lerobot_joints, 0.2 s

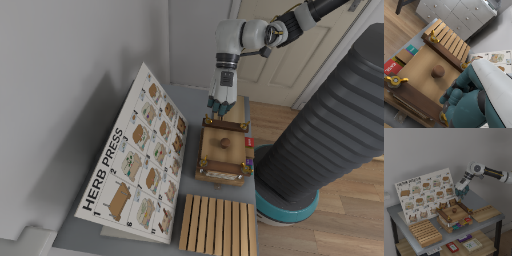R joints 10 34 103 56 -79 -32, 466 -328 159, 0 0 -100, 75 66 0, 0, tips 21 44 80, 18 46 124, 7 44 74, -10 41 66, -22 39 60. Torso joints 460. Base. Camera 841 -142 608, -46 -37 -80, -70 71 8
{"j1.pos": 10.5, "j2.pos": 34.3, "j3.pos": 102.9, "j4.pos": 55.7, "j5.pos": -79.3, "j6.pos": -31.7, "grip.pos": 0, "thumb_x.pos": 20.9, "thumb_y.pos": 43.7, "thumb_z.pos": 80.4, "index_x.pos": 17.8, "index_y.pos": 46.0, "index_z.pos": 123.9, "middle_x.pos": 6.5, "middle_y.pos": 43.6, "middle_z.pos": 74.4, "ring_x.pos": -10.0, "ring_y.pos": 40.5, "ring_z.pos": 66.2, "little_x.pos": -22.5, "little_y.pos": 38.6, "little_z.pos": 60.1, "t1.pos": 460.4, "forward.pos": 0.0, "left.pos": 0.0, "turn_left.pos": 0.0}

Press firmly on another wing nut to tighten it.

{"j1.pos": 12.9, "j2.pos": 32.5, "j3.pos": 101.9, "j4.pos": 61.9, "j5.pos": -87.0, "j6.pos": -44.3, "grip.pos": 0, "thumb_x.pos": 21.3, "thumb_y.pos": 44.2, "thumb_z.pos": 80.2, "index_x.pos": 17.1, "index_y.pos": 46.6, "index_z.pos": 124.4, "middle_x.pos": 6.5, "middle_y.pos": 43.0, "middle_z.pos": 75.0, "ring_x.pos": -10.0, "ring_y.pos": 40.1, "ring_z.pos": 66.8, "little_x.pos": -22.5, "little_y.pos": 38.6, "little_z.pos": 60.2, "t1.pos": 460.4, "forward.pos": -0.2, "left.pos": 0.0, "turn_left.pos": 0.0}
